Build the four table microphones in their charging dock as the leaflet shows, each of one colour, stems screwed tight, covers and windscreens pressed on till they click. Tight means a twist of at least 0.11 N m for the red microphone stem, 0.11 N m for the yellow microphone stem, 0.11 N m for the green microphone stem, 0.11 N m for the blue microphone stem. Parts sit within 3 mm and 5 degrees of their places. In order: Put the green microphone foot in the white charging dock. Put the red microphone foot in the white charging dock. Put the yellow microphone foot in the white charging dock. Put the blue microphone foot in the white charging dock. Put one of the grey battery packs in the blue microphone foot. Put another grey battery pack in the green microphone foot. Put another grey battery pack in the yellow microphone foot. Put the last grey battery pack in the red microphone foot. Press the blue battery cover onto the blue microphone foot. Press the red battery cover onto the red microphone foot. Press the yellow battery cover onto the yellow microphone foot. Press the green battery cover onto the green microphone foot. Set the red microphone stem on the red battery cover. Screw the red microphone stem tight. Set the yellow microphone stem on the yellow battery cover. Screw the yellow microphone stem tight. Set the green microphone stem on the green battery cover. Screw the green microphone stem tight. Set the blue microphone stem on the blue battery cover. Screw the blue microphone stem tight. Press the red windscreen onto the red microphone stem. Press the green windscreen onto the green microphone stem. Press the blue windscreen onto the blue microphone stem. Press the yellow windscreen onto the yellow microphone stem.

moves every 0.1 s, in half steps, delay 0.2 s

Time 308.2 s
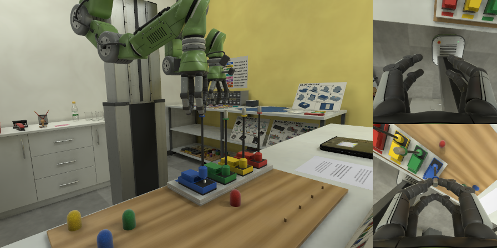C510 R506515394500600499474499403005t519491646i518512646m482505646r482495645e444466437 L531516483500600500428500431049t518533647i518468647m482468647r482532647e484472542

R507502492
hold
R500500498
hold
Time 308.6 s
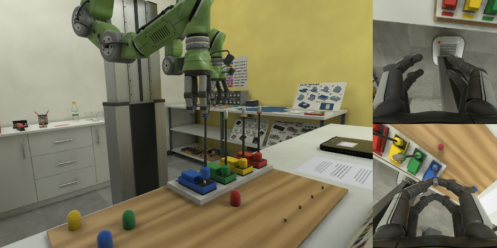C510 R507515392500600500474500403005t519491646i518512646m482505646r482495645e446466436 L531516483500600500428500431049t518533647i518468647m482468647r482532647e484472542

hold
hold
R498500502
R496502500
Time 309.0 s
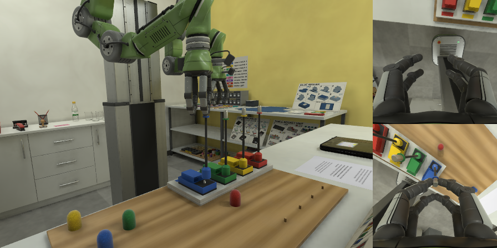C510 R507515392500600500474500403005t519491646i518512646m482505646r482495645e446466436 L531516484500600500428500431049t518533647i518468647m482468647r482532647e484472542

R494502500
R494502500
hold
hold
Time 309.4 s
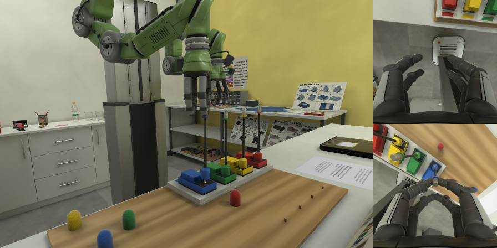C510 R507516392500600500474500403005t519491646i518512646m482505646r482495645e445466436 L531516483500600500428500431049t518533647i518468647m482468647r482532647e484472542

hold
R498502500
hold
R498504500
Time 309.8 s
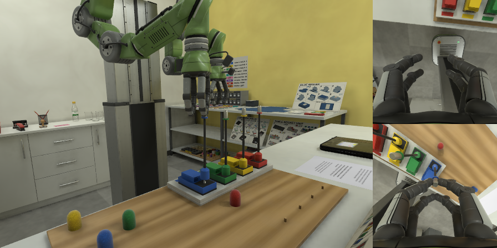C510 R507516392500600500474500403005t519491646i518512646m482505646r482495645e445467436 L531516483500600500428500431049t518533647i518468647m482468647r482532647e484472542

R500504500
R500506500
R500506500
R500506500
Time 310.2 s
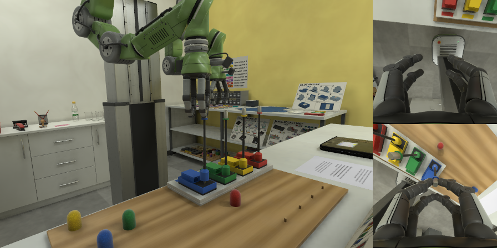C510 R507517392500600500474500403005t519491646i518512646m482505646r482495645e445467436 L531516483500600500428500431049t518533647i518468647m482468647r482532647e484472542

R500506500
hold
hold
hold
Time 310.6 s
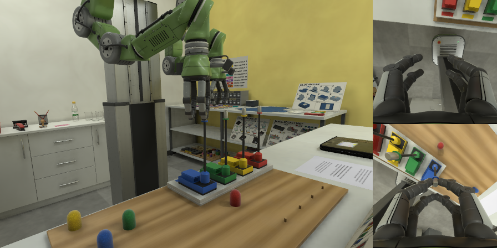C510 R507518392500600500474499403005t519491646i518512646m482505646r482495645e445468436 L531516484500600500428500431049t518533647i518468647m482468647r482532647e484472542

R500502500500498500500t500511495i500484493m500484492r500515492
Rt501500500i500499500m500499500r500501500
Rt500499500i500501500m500501500r500499500
R498504500t500499500i500501500m500502500r500499500
Rt500498499i500502499m500502499r500499499
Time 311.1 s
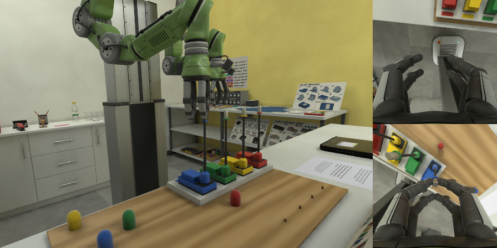C510 R506518392500600499475499403009t519489646i518514646m482507646r482493646e445468436 L531516484500600500428500431049t518533647i518468647m482468647r482532647e484472542

Rt500497500i500502500r500498500
R500498502t500491500i500509500m500511500r500489500
Rt499493501i500508501m500511501r500489501
Ri500505501m500510501r500490501
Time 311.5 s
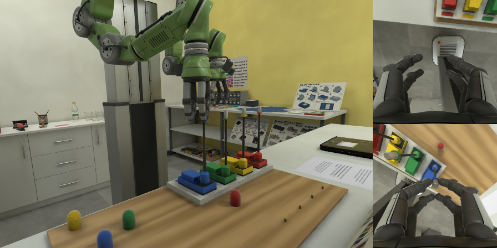C510 R506519392500600500475500403015t519485646i518517646m482509646r482490646e445468437 L531516483500600500428500431049t518533647i518468647m482468647r482532647e484472542

R500498500i500500501
Ri500498500m500503500
hold
hold
R496498500t500506500i500495500m500495500r500505500
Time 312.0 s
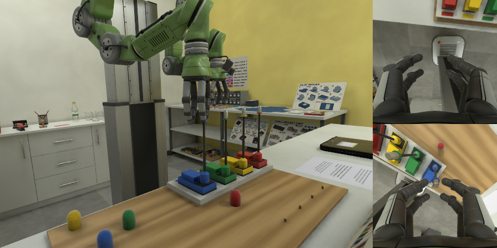C510 R507518392500600500475500403024t518480647i518521647m482520646r482480647e445468436 L531516483500600500428500431049t518533647i518468647m482468647r482532647e484472542

R494496500500502500500m500495500
Rt500506500i500495500r500506500
Rt500506500i500495500m500495500r500506500
Rt500505500i500495500m500495500r500506500
Rt500506500i500495500m500495500r500506500
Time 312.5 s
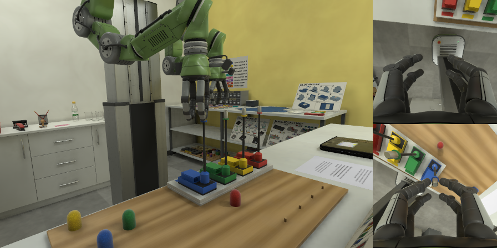C510 R506518392500600500474499403013t518487647i518516647m482515646r482486647e445468437 L531516484500600500428500431049t518533647i518468647m482468647r482532647e484472542

Rt500500499i500500499m500495500r500506500
Ri500500499m500495500r500506499
Rm500495500
Rm500495500r500503500
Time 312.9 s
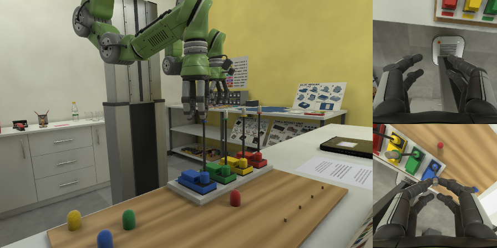C510 R506518392500600500474499403010t518489647i518514647m482510647r482492647e445468437 L531516484500600500428500431049t518533647i518468647m482468647r482532647e484472542

Rt500509497i500488496m500489495r500511495
Rt500517492i500477489m500478487r500523487
R500498500500504500500t500523488i500469483m500470480r500531479
R500498502500510500500m500472481
R500498504500526498500i500470483m500472481
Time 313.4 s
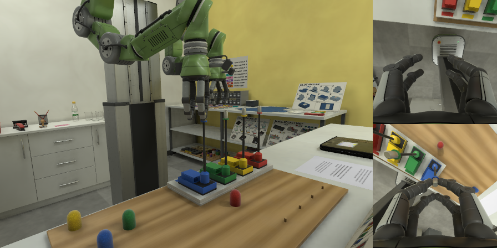C510 R506518392500600500473500404006t518490646i518512646m482505646r482495646e445468437 L531516483500600500428500431049t518533647i518468647m482468647r482532647e484472542

R502498506500544498500m500472482
R505498510500574500500
R511498513500602500500
R513498513500616500500
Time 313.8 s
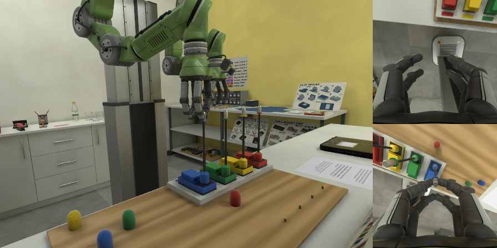C510 R507518393500600500445500417005t518491646i518512646m482505646r482496646e445469437 L531516483500600500428500431049t518533647i518468647m482468647r482532647e484472542

R515498509500618500500
R518498505500618500500
R518498501500620500500
R516498497500620500500
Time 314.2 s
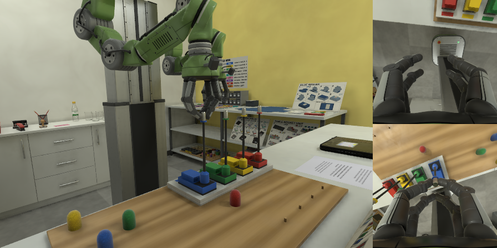C510 R510518395499600500400499495005t518491646i518512646m482505646r482496646e447474435 L531516483500600500428500431049t518533647i518468647m482468647r482532647e484472542

R514498495500618500500
R515498493500618500500
R513498489500620500500e517506489
R509500485500620500500e513498491
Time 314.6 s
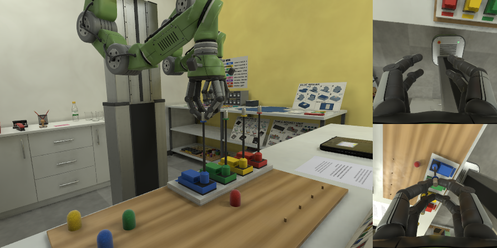C510 R513518394499600500423499564005t518491646i518512646m482505646r482496646e451478433 L531516483500600500428500431049t518533647i518468647m482468647r482532647e484472542

R505498484500618500500
R501498484500618500500e509502493
R497498484500618500500e504498494
R493500483500620500500e502498494
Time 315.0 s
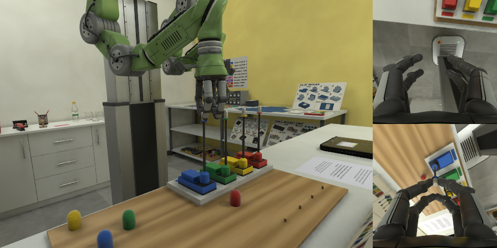C510 R515518390500600501508499600005t518491646i518512646m482505646r482496646e454478431 L531516483500600500428500431049t518533647i518468647m482468647r482532647e484471542

R489500485500620500500e500502496
R487498487500620500500e496500498
R485498489500618500500e494500502
R483498493500618500500e492502503
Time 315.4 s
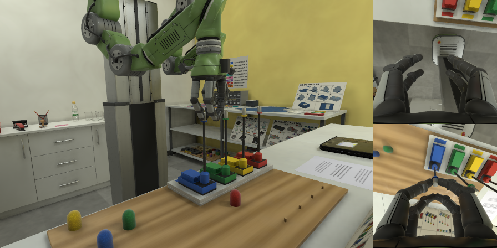C510 R513518387500600501573499568005t518491646i518512646m482505646r482496646e454478430 L531516483500600500428500431049t518533647i518468647m482468647r482532647e484471542

R482498497500618500500e490502505
R482498501500618500500e489502507
R482498505500620500500e487500509
R481500509500620500500e485500511
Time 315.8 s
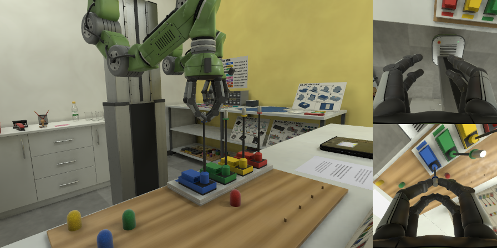C510 R509518386500600500598500481005t518491646i518512646m482505646r482496646e452478431 L531516483500600500428500431049t518533647i518468647m482468647r482532647e484471542

R485498511500618500500e487498511
R487498513500620500500
R491498515500620500500
R493498517500620500500
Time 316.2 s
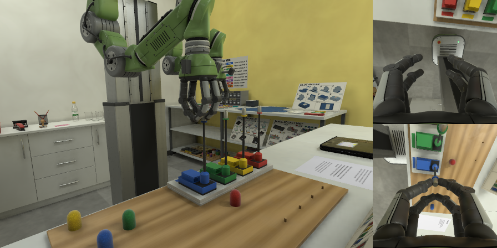C510 R506518388500600500559500419005t518491646i518512646m482505646r482496646e449479433 L531516484500600500428500431049t518533647i518468647m482468647r482532647e484471542

R497500518500612500500
R499498512500572500500
hold
hold
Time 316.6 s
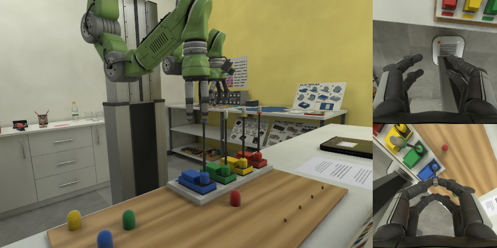C510 R506518391500600499489499401005t518491646i518512646m482505646r482496646e448483434 L531516483500600500428500431049t518533647i518468647m482468647r482532647e484471542

hold
Rt500511495i500484493m500485492r500516492
R500498500500496498500t500501500i500499500m500499500r500501500
R500500498500488498500t500499500i500501500m500501500r500499500
R498500496500472500500t500499500i500501500m500501500r500498500
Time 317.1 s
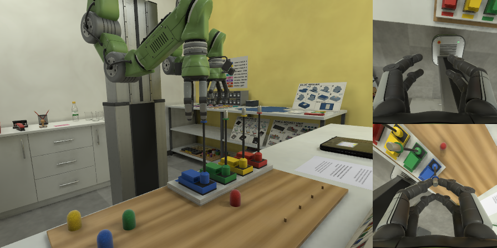C510 R506518391500600500490500401007t518490646i518513646m482506646r482495646e448483434 L531516483500600500428500431049t518533647i518468647m482468647r482532647e484471542

R499500490500436500500t500498499i500501499m500501499r500498499
R501500486500402500500t500498499i500502499m500502499r500498499
R505500484500384500500t500494500i500506500m500508500r500491500
R509500485500380500500e506474494 Le500502500
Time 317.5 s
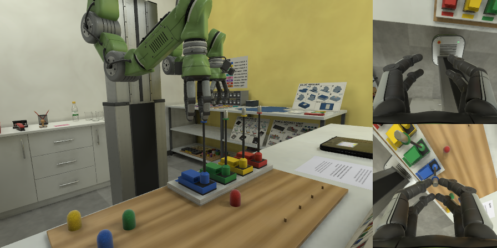C510 R506518389500600500531500405011t518487646i518515646m482508646r482492646e448481434 L531516484500600500428500431049t518533647i518468647m482468647r482532647e484471542

R513498487500378500500t501497501i500503501m500507501r500492501
R515498491498378500500i500499501
R517500493498378500500i500497500
R516500497500378500500
